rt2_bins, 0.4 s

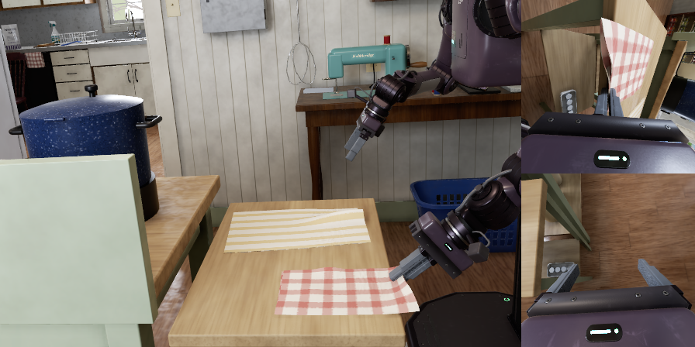R 403 -122 794, 56 0 -83, 0 -100 0, 110. L 342 533 731, 77 0 -64, 64 1 77, 3. Camera 450 1464 1224, 13 -95 -29, -99 -11 -8

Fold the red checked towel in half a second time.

0 128 128 128 128 128 128 0 130 128 134 128 127 128 255
